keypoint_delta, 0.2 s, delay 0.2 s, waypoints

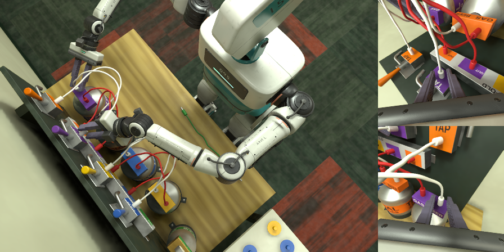R -466 1122 439, -38 53 -76, -89 0 45, 32. L -369 1001 218, -85 52 4, 43 74 -52, 32. Base. Camera 1354, 0 97 23, 100 0 0

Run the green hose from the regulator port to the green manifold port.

R485465528504529519505526520 L539462506499499499500498499 B501500500
